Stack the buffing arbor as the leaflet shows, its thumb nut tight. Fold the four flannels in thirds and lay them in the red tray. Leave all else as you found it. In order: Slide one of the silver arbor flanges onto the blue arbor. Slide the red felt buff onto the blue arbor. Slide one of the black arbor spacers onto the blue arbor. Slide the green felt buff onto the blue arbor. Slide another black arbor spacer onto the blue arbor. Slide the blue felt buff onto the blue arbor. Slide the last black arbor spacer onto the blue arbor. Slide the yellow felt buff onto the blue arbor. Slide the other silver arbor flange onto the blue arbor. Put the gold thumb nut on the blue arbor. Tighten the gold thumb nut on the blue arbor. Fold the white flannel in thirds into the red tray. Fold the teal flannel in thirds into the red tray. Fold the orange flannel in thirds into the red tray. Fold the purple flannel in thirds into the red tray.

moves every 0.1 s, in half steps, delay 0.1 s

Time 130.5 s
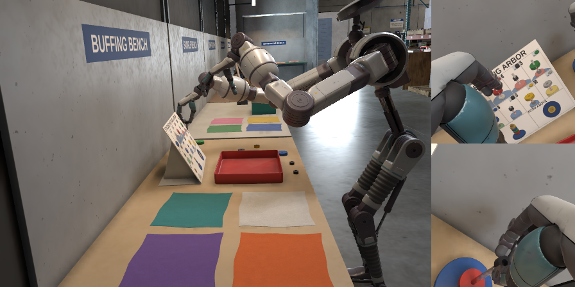C514 R455601794496600504401496510015t522541653i530576654m506576654e590578819 L504556713500600500599500490119t522514652i530370654m506370654e580567631

R500512500
R500512500
R500512500
R500510500
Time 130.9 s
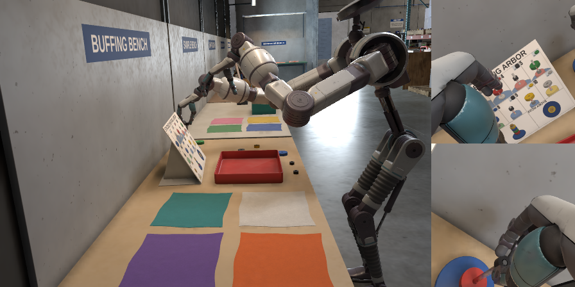C514 R455604794496600504401496510015t522541653i530576654m506576654e590579819 L504556713500600500599500490119t522514652i530370654m506370654e580567631

hold
R500504500
R500504500
hold
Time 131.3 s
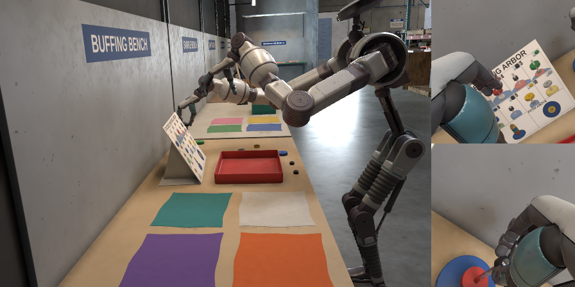C514 R455605794496600504401496510015t522541653i530576654m506576654e590580819 L504556713500600500599500490119t522514652i530370654m506370654e580567631

R500502500
R500502500
R500504500
R500504500
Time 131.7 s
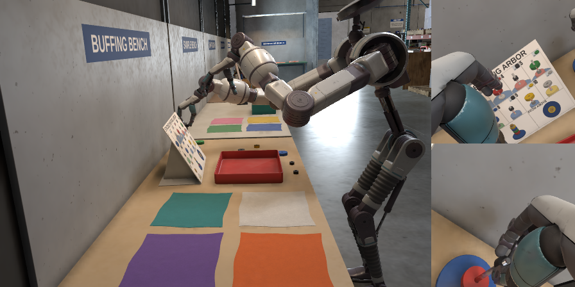C514 R455606794496600504401496510015t522541653i530576654m506576654e590580819 L504556713500600500599500490119t522514652i530370654m506370654e580567631

R500506500
R500508500
R500510500
R500512500
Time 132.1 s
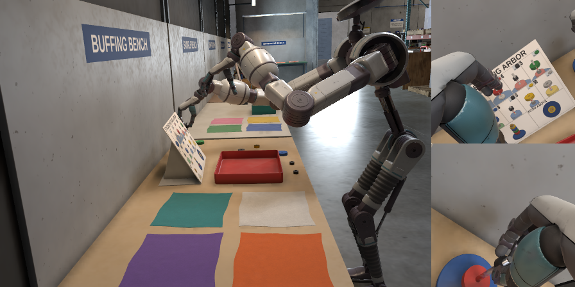C514 R455608794496600504401496510015t522541653i530576654m506576654e591581819 L504556713500600500599500490119t522514652i530370654m506370654e580567631

R500512500
R500512500
R500510500
R500512500
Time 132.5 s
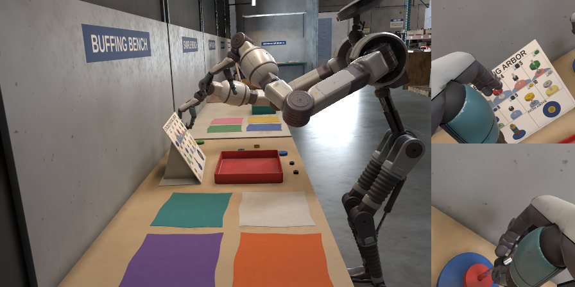C514 R455610794496600504401496510015t522541653i530576654m506576654e591581818 L504556713500600500599500490119t522514652i530370654m506370654e580567631

R500512500
R500512500
R500512500
R500512500
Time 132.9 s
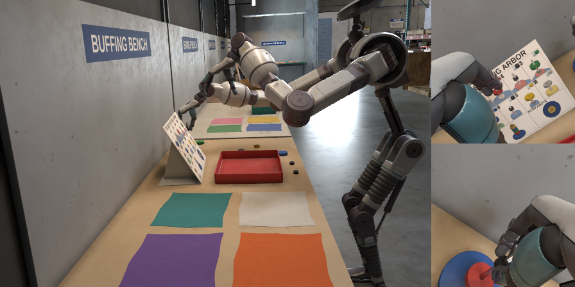C514 R455612794496600504401496510015t522541653i530576654m506576654e591582818 L504556713500600500599500490119t522514652i530370654m506370654e580567631

R500512500
R502512500
R502514500
R500514500
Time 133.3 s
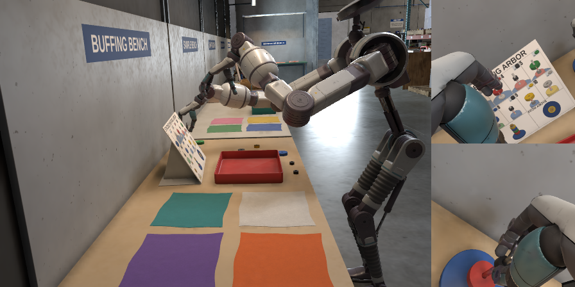C514 R455615794496600504401496510014t522541653i530576654m505576654e592583818 L504556713500600500599500490119t522514652i530370654m506370654e580567631

R500512500
R500512500
R500512500
R500512500
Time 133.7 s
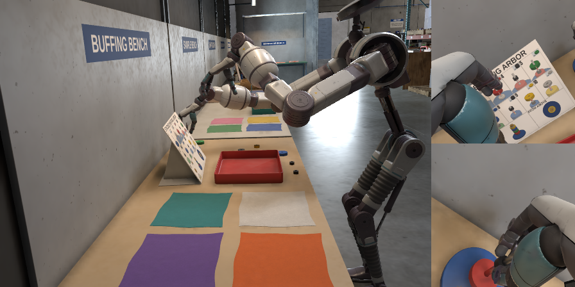C514 R455618794496600504401496510014t522541653i530576654m505576654e592584817 L504556713500600500599500490119t522514652i530370654m506370654e580567631

R500510500
R500510500
R500512500
R500512500
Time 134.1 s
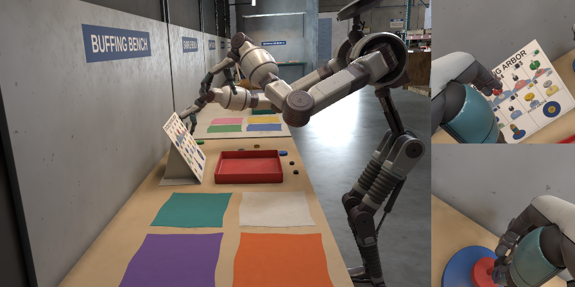C514 R455620794496600504401496510014t522541653i530576654m505576654e593585817 L504556713500600500599500490119t522514652i530370654m506370654e580567631

R500512500
R500512498i499495499m501495497
R500514498
R500514500
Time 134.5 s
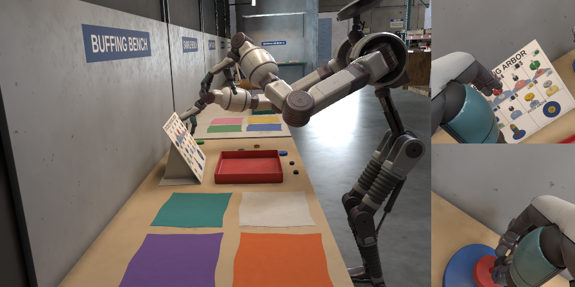C514 R454622794496600504401496510015t522541653i530576654m506575654e593586817 L504556713500600500599500490119t522514652i530370654m506370654e580567631

R500512500
R500512500
R502510500
hold
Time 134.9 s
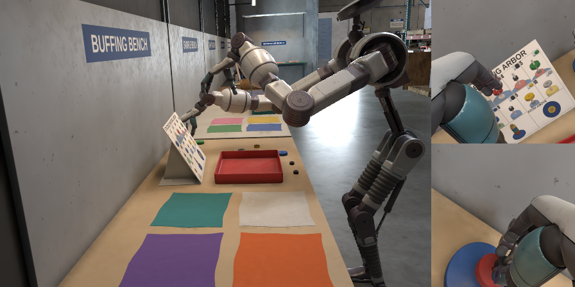C514 R454625794496600504401496510015t522541653i530576654m506575653e593586816 L504556713500600500599500490119t522514652i530370654m506370654e580567631

R500500500
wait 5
Rm500495499
Rt500504499i500498499m500498499
Rt500499500i500501500m500500499
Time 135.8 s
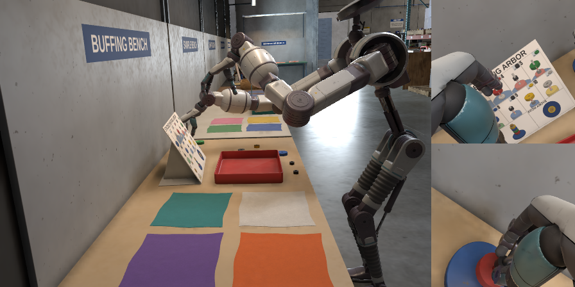C514 R454625794496600504401496510015t522541653i530576654m506576654e594587816 L504556713500600500599500490119t522514652i530370654m506370654e580567631

Rm500501500
Rt500499500
Rt500499500i500501500m500501500
Rt500498500i500502500m500502500
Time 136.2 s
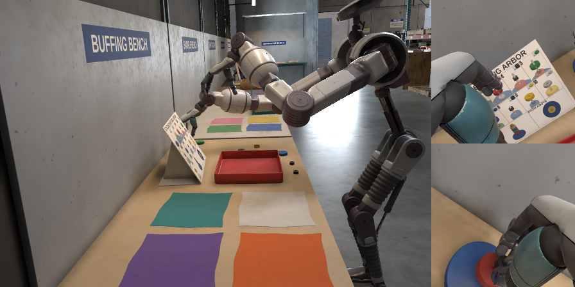C514 R454625794496600504401496510018t522539653i530578654m506577654e594587816 L504556713500600500599500490119t522514652i530370654m506370654e580567631

Rt500494500i500506500m500506500
Rt500491500i500509500m500509500
Rt500491500i500509500m500509500
Ri500505500
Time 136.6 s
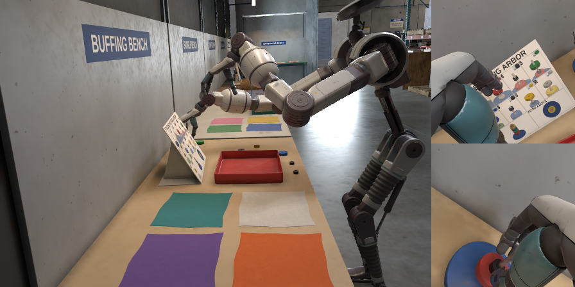C514 R455625794496600504401496510032t521532653i530585654m506585654e594587816 L504556713500600500599500490119t522514652i530370654m506370654e580567631

Rt500497500m500502501
Rt500499500i500499500m500500501
R500488500t500496500i500503500m500503500
R500472500t500493500i500506500m500506500
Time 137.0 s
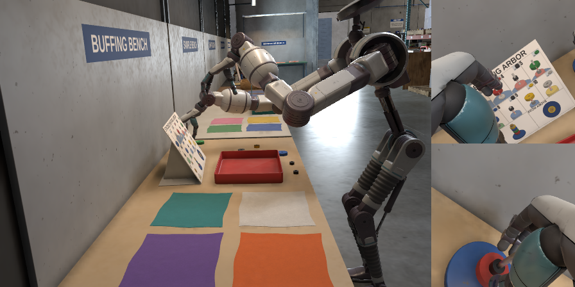C514 R455625794496600504401496510040t521528653i530588654m506588655e594587816 L504556713500600500599500490119t522514652i530370654m506370654e580567631

R500446500t500490500i500509500m500509500
R500426500t500489500i500510500m500510500
R500412500t500491500i500509500m500509500
R500410502
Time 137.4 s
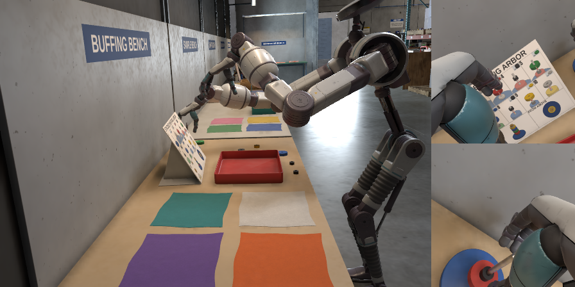C514 R455610794496600504401496510065t521516653i530600654m506600654e591582818 L504556713500600500599500490119t522514652i530370654m506370654e580567631

R500422500
R500440500
R500464500
hold
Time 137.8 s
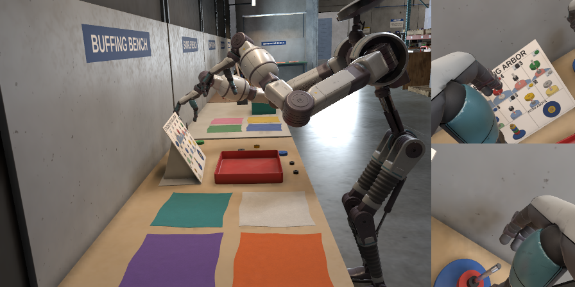C514 R455597794496600504401496510069t521513653i530603654m506603654e589578818 L504556713500600500599500490119t522514652i530370654m506370654e580568631

hold
hold
R500498502
R503498512
R508498529t500499500
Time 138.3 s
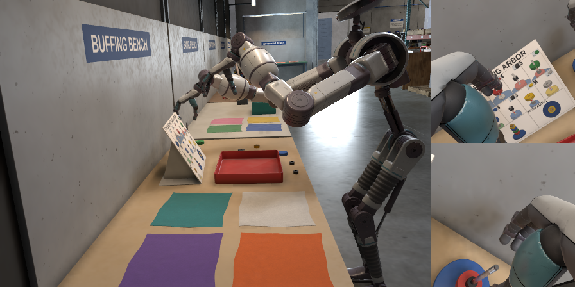C514 R455597794496600504401496510069t521513653i530603654m506603654e589577818 L504556713500600500599500490119t522514652i530370654m506370654e580567631

R516500548t500496500i500503500m500503500
R521498564
R525498580498500498500i500503500m500503500e524504554
R526500591t500499500e527502559
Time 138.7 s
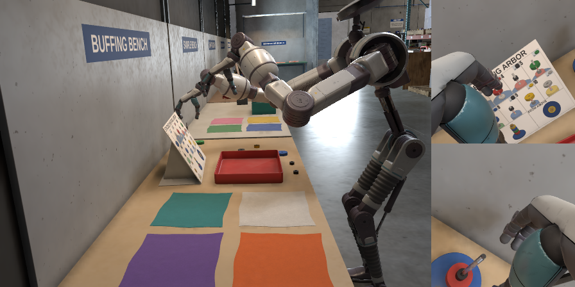C514 R458597803496600504401496510074t521510653i530605654m506605654e592579824 L504556713500600500599500490119t522514652i530370654m506370654e580568631

R528510593498500498500e531506557
R527526587498500498500e532514549
R523546578498500498500
R519566564496500498500
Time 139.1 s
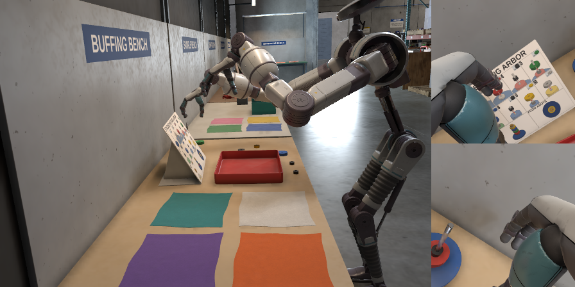C514 R464600823497600503401497510077t521510653i530606654m506606654e600582838 L505556713500600500599500490119t522514652i530370654m506370654e580568631

R514580549
R511590537498500498500
R510594529
R508592523498500498500
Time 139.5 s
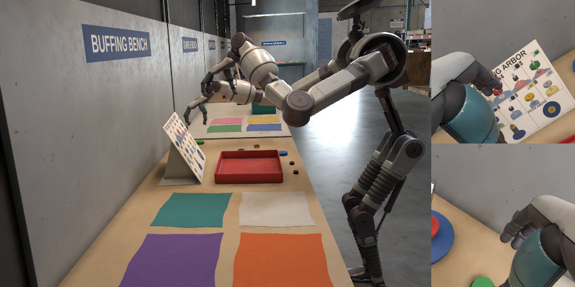C514 R467617833499600501400499510077t521510653i530606654m506606654e605588840 L504556713500600500599500490119t522514652i530370654m506370654e580568631

R506586519
R505574514
R503556510
R503540506
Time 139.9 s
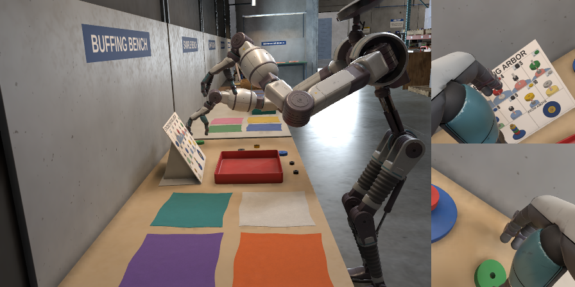C514 R468633837500600500400500510077t521510653i530606654m506606654e608592839 L504556713500600500599500490119t522514652i530370654m506370654e580568631

R502518504
hold
R500500500
hold
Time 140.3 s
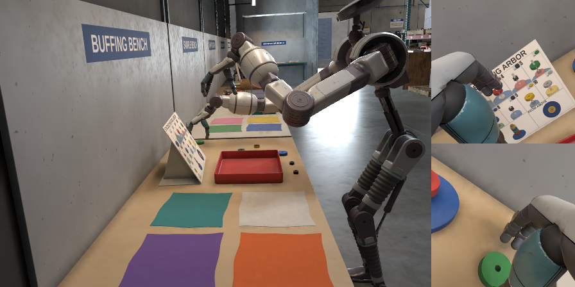C514 R468637837500600500400500510077t521510653i530606654m506606654e608593839 L504556713500600500599500490119t522514652i530370654m506370654e580567631

R500502500
R500506500
R500510500
R500512500
R500512500
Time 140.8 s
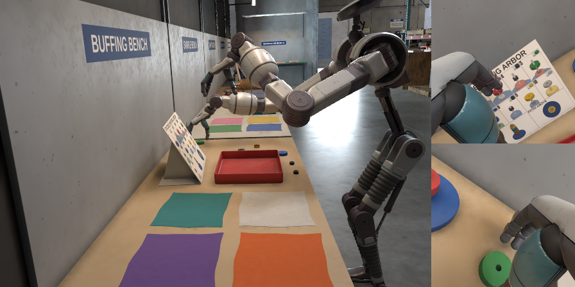C514 R468638838500600500400500510077t521510653i530606654m506606654e608593838 L504556713500600500599500490119t522514652i530370654m506370654e580567631

R500512500
R500512498
R500512498
R500512500
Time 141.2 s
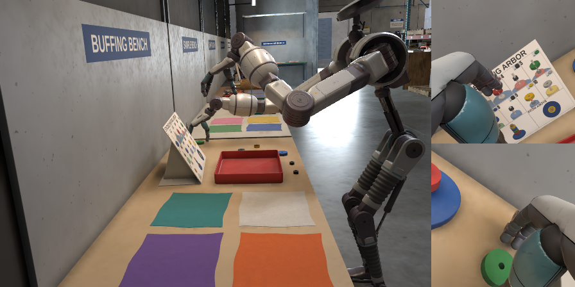C514 R468641837500600500400500510077t521510653i530606654m506606654e608594838 L504556713500600500599500490119t522514652i530370654m506370654e580567631

R500510500
R500508500
R500506500
R500504500
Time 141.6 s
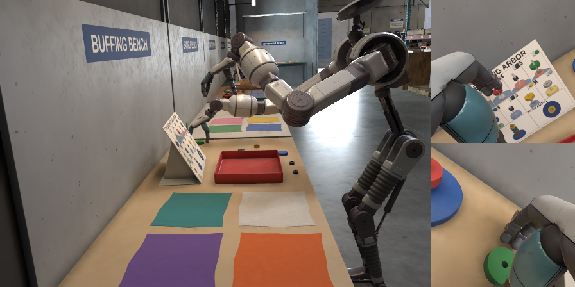C514 R468643837500600500400500510077t521510653i530606654m506606654e608594837 L504556713500600500599500490119t522514652i530370654m506370654e580567631

R500500500
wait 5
Rm501500500
Rt500502500i500498500m500498500
Rt500506500i500494500m500495500
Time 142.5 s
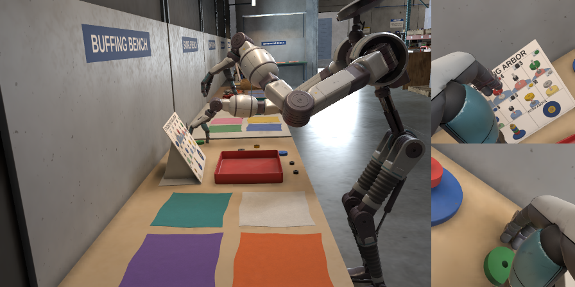C514 R468643837500600500400500510077t521510653i530606654m506606654e609594837 L504556713500600500599500490119t522514652i530370654m506370654e580567631

Rt500509500i500491500m500492500
Rt500511500i500489500m500490500
Rt500511500i500489500m500489500
Rt500510500i500495500m500490500
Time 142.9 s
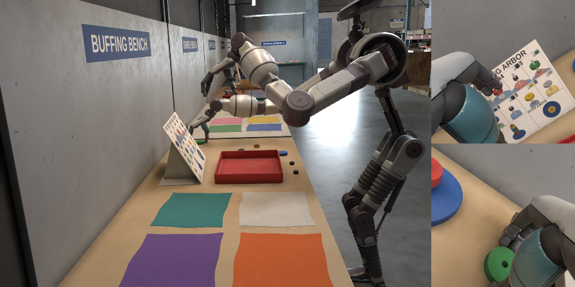C514 R468643837500600500400500510053t521521653i530594654m506595654e608594837 L504556713500600500599500490119t522514652i530370654m506370654e580567631

R500500500t500497500i500501500m500495500
Rt500501500i500498500m500500499
Rt501508499i500494499m500499499
Rt501515498i500491499m500498499
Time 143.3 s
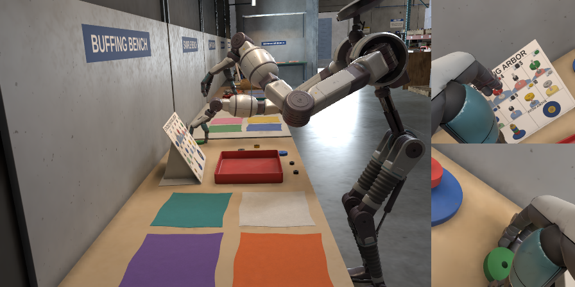C514 R468643837500600500400500510051t521521654i530593654m506593654e608594837 L504556713500600500599500490119t522514652i530370654m506370654e580567631

Rm500497499
Rt501514498i499490499m500494499
Ri499489499
Rt501514498m500494499
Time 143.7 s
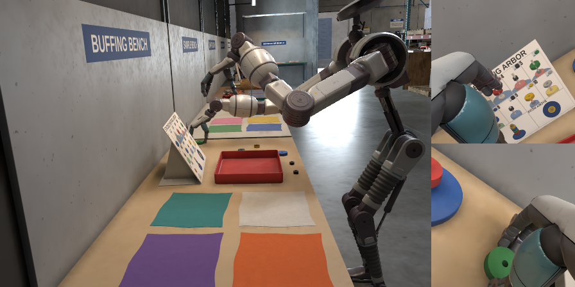C514 R468643837500600500400500510048t521523653i530591655m506591654e608594837 L504556713500600500599500490119t522514652i530370654m506370654e580567631

Ri500490498
hold
hold
R500498500
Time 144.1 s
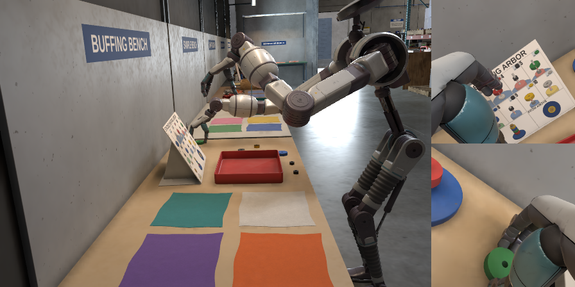C514 R468643837500600500400500510047t521523653i530591655m506591654e608594837 L504556713500600500599500490119t522514652i530370654m506370654e580567631

R500494500
R500488500
R500486500
R500484500
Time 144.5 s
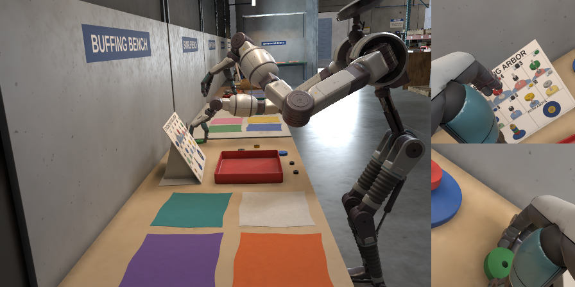C514 R468641837500600500400500510047t521523653i530590655m506591654e608594838 L504556713500600500599500490119t522514652i530370654m506370654e580567631

R500486500
R500490500
R500496500
hold
